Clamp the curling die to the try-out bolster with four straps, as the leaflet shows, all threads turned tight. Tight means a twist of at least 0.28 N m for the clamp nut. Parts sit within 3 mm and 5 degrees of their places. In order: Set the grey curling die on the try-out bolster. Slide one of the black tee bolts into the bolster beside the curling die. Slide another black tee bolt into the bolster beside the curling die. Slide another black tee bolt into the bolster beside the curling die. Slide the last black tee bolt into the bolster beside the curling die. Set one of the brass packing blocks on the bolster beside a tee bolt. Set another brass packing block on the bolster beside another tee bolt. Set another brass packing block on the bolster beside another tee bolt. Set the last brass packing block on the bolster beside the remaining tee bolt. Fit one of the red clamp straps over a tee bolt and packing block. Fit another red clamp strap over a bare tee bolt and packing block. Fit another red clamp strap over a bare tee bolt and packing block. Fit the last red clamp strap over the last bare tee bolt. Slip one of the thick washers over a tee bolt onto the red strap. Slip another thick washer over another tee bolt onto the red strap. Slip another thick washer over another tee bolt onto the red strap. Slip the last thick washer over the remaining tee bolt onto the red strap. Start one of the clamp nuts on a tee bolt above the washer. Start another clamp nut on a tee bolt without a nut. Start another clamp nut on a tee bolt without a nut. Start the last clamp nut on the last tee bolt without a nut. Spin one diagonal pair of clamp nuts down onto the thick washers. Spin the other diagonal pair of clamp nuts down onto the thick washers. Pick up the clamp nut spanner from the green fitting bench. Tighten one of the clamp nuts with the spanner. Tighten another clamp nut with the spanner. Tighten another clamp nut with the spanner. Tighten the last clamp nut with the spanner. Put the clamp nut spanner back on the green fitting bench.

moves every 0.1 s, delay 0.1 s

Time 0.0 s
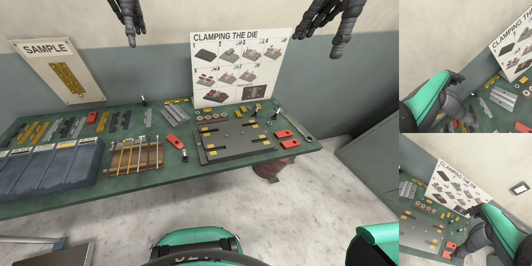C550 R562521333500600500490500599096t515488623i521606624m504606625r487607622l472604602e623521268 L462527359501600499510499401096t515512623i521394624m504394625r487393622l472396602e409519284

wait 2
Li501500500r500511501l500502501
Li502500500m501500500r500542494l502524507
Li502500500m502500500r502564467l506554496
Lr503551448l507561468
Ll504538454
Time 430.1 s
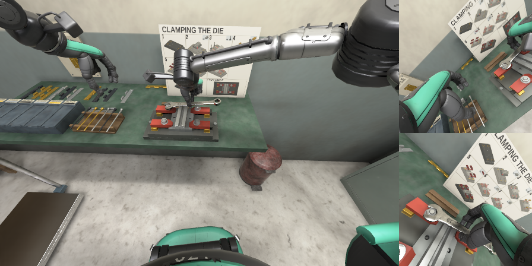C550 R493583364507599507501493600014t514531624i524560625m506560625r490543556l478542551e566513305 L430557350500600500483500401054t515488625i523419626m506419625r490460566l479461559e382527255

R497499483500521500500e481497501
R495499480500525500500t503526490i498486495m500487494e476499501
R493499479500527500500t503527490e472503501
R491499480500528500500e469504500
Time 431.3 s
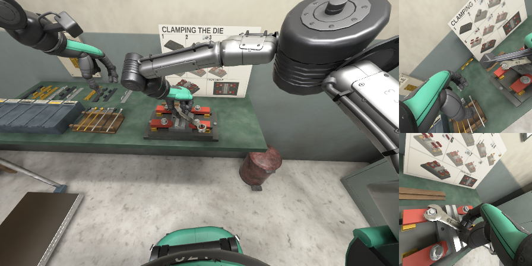C550 R486583348509600500572494569014t515531624i523561625m506560625r490543556l478542551e543516304 L430557350500600500483500401054t515488625i523419626m506419625r490460566l479461559e382527255

hold
R498499497500503500500 L499496499
R496499496500507500500t502522492m499490495e493511501 L498493499
R492499493500513500500t502521493e487520501 L492493499
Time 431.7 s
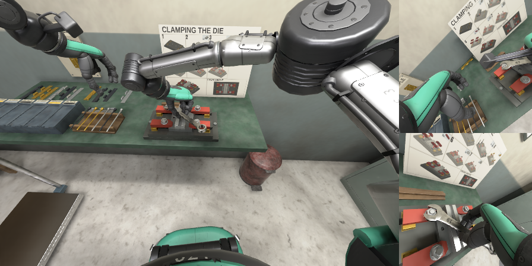C550 R486583347509600500573494568014t515531624i523561625m506561625r490543556l478542551e543516304 L430556350500600500483500401054t515488625i523419626m506419625r490460566l479461559e382527255

R490500492500516500500e483524500 L485496498
R490500492500514500500t502522492m500489495e483521499 L478500498
R493500494500510500500 L474503497
R497499497500505500500 L479505497
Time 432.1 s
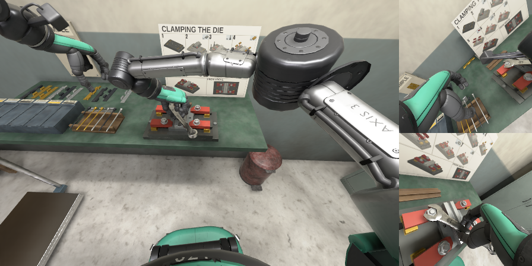C550 R483583344508600498585494553014t515531624i523561625m506561625r490543556l478542551e537525304 L425555349500600500483500401054t515488625i523419626m506419625r490460566l479461559e381527252

Rt502523492 L485505498
L493502499
hold
hold
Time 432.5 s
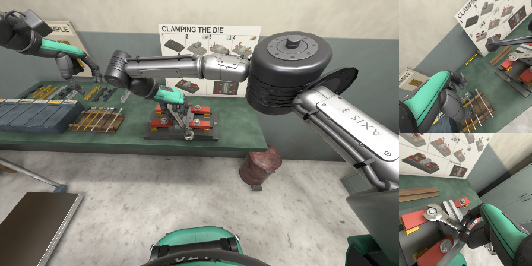C550 R482583344508600497587494549014t515531624i523561625m507561625r490543556l478542551e535526304 L418556349500600500483500401054t515488625i523419626m506419625r490460566l479461559e380528249

hold
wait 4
R502499501500497500500
R504499501500495500500e508503503
R505498500500495500500
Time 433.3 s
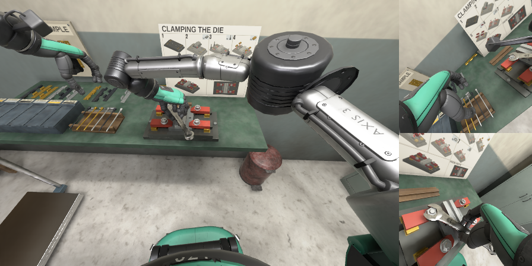C550 R482583344508600497586494550014t515531624i523561625m507561625r490543556l478542551e536526304 L418556349500600500483500401054t515488625i523419626m506419625r490460566l479461559e380528249

R507498498500496500500
R510497493
R514496489500499500500e517493504
R514496488e516488502
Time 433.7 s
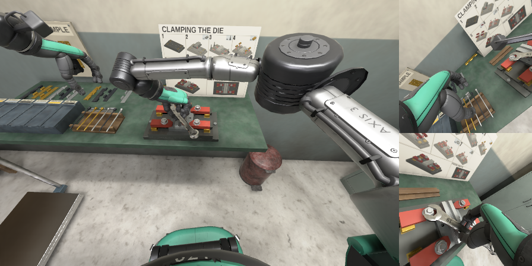C550 R485583343508600498583494555014t515531624i523561625m507561625r490543556l478542551e541526305 L418557349500600500483500401054t515488625i523419626m506419625r490460566l479461559e380528249

R511497490e511489501
R506498494
hold
L500499500
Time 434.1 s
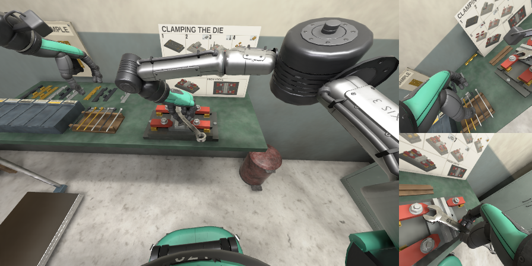C550 R490582339508600498583494556014t514531624i523560625m507561625r490543556l478542551e546522306 L418556349500600500483500401054t515488625i523419626m506419625r490460566l479461559e380528249

hold
hold
R503498502500496500500
R506498507500492499500e508489499
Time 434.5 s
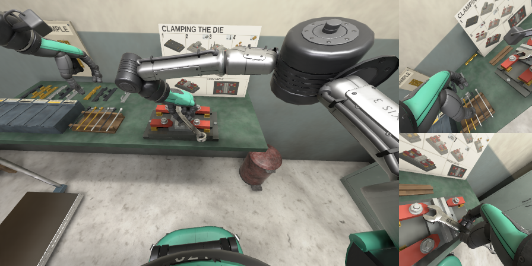C550 R490582339508600498583494555014t514531624i523560625m507561625r490543556l478542551e546522306 L418556349500600500483500401054t515488625i523419626m506419625r490460566l479461559e380528249

R511497513500485499500e514483499
R515497519500479500500e525483499
R518497525500472500500e535486499
R518498529500468500500e539493499
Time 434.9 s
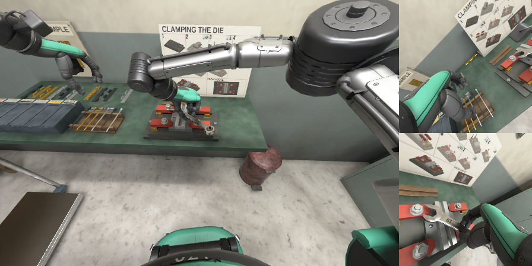C550 R494581345510600500570493571014t514531624i523560625m507561625r490543556l478542551e553517306 L418557349500600500483500401054t515488625i523419626m506419625r490460566l479461559e380528249

R515499532500466500500e539501499
R511498533500467500500
R507499530500470500500
R505499526501474500500
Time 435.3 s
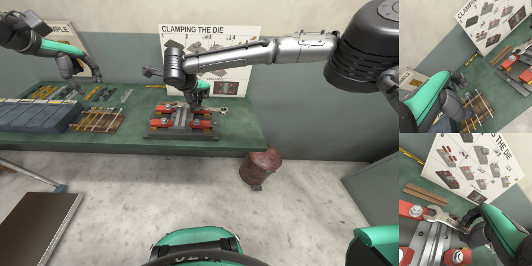C550 R500581358510599504530494595014t514531624i523560625m507561625r490543556l478542551e568516305 L418556349500600500483500401054t515488625i523419626m506419625r490460566l479461559e380528249

R502499519501481501500
R501498513501488501500
R500499506
R500499502500498500500
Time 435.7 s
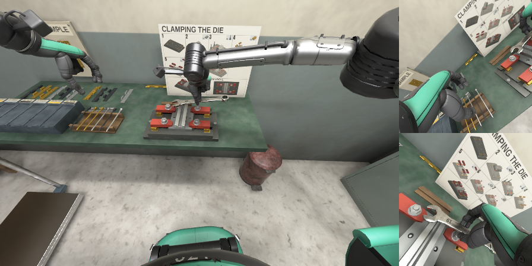C550 R501580366508599507501493600014t514531624i523560625m507561625r490543556l478542551e575518305 L418556349500600500483500401054t515488625i523419626m506419625r490460566l479461559e380528249

hold
hold
R498500499
R496501499
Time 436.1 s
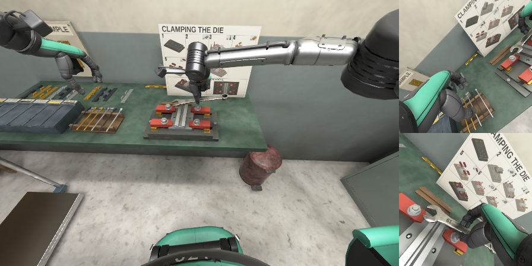C550 R501580367508599507499493600014t514531624i523560625m507561625r490543556l478542551e575518305 L418556349500600500483500401054t515488625i523419626m506419625r490460566l479461559e380528249

R493501499
R491501498500499500500
R491501498
R493500498e493498501
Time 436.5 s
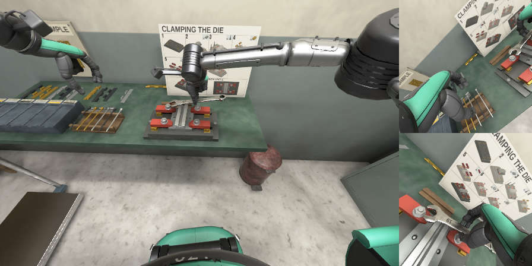C550 R498581367508599507498493600014t514531624i523560625m507561625r490543556l478542551e573518305 L418556349500600500483500401054t515488625i523419626m506419625r490460566l479461559e380528249

R494500498e495497500
R496499498
hold
hold
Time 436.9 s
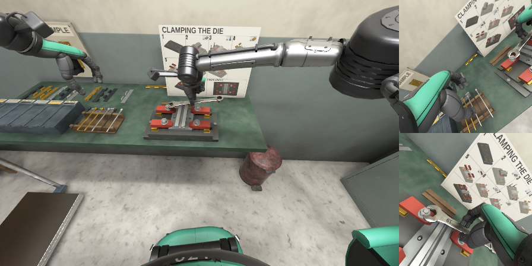C550 R496582366508599507498493600014t514531624i523560625m507561625r490543556l478542551e571518306 L418557349500600500483500401054t515488625i523419626m506419625r490460566l479461559e380528249

hold
R498500499
R495500498
R493500497
R493500498
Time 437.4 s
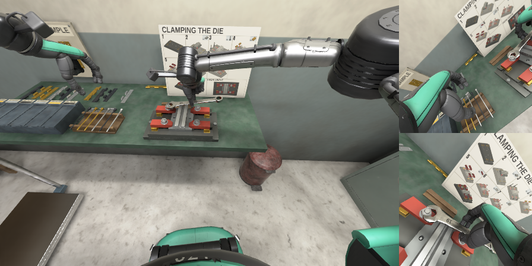C550 R495582366508599507498493600014t514531624i523560625m507561625r490543556l478542551e570518306 L418557349500600500483500401054t515488625i523419626m506419625r490460566l479461559e380528249

R495500498
R498499498500502500500
R499498493500508500500
R499498488500514500500
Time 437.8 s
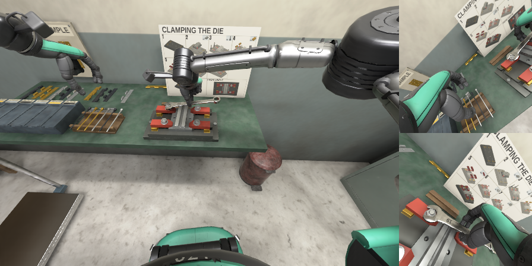C550 R493583365508599507499493600014t514531624i523560625m507561625r490543556l478542551e568519306 L418557349500600500483500401054t515488625i523419626m506419625r490460566l479461559e380528249

R497499483500520500500
R496499480500525500500e476497501
R493499479500528500500t504523492i499489496
R491499479500528500500
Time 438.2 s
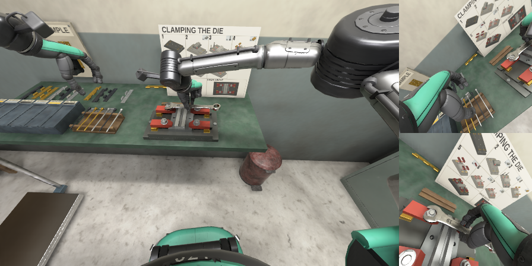C550 R492583359509599504526493596014t514531624i523560625m507561625r490543556l478542551e561518306 L418557349500600500483500401054t515488625i523419626m506419625r490460566l479461559e380528249

R489499480500527500500
R488499482500525500500
R490500486499520500500
R492499490499514500500
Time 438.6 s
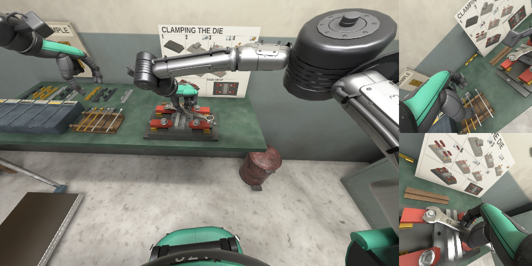C550 R489583351510600501561493579014t514531624i525560625m507561625r490543556l478542551e549521306 L418557349500600500483500401054t515488625i523419626m506419625r490460566l479461559e380528249

R495499495500507500500
hold
hold
R497499497500503500500t504522492e494498499
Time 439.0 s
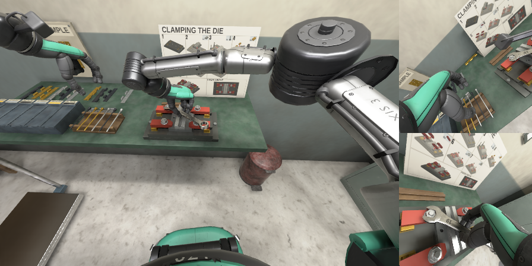C550 R487583349510600500571493570014t514531624i525561625m507561625r490543556l478542551e545522306 L418557349500600500483500401054t515488625i523419626m506419625r490460566l479461559e380528249

R494499495500507500500
R491499493500511500500
R489499492499515500500e480516497
R490500492499514500500
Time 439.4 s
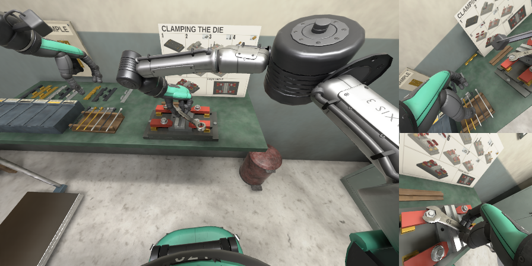C550 R486582347510600499577493564014t514531624i525561625m507561625r490543556l478542551e541522305 L418556349500600500483500401054t515488625i523419626m506419625r490460566l479461559e380528249

R492500494500510500500
hold
hold
hold
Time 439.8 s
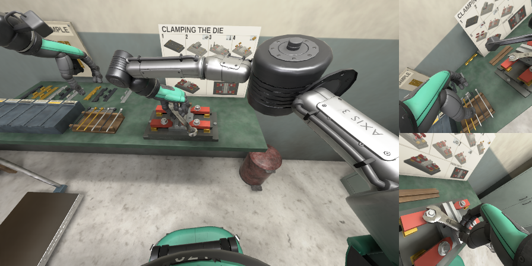C550 R483582345510599497585493551014t515532624i525561625m507561625r490543556l478542551e536526304 L418557349500600500483500401054t515488625i523419626m506419625r490460566l479461559e380528249

R500500501500497501500
R502500502500494501500
R504499501500494500500
R506498499500496500500
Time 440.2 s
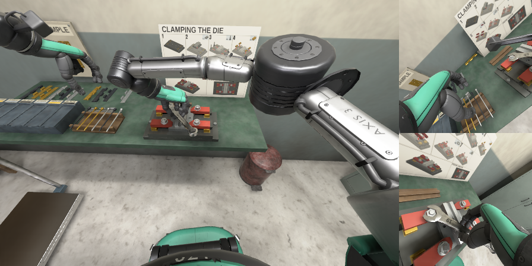C550 R483582345509600498583494555014t515531624i525561625m507561625r490543556l478542551e538526305 L418557349500600500483500401054t515488625i523419626m506419625r490460566l479461559e380528249

R511497494500498500500
R515496490e519490503
R515496489e515488502
R512497491e511490501
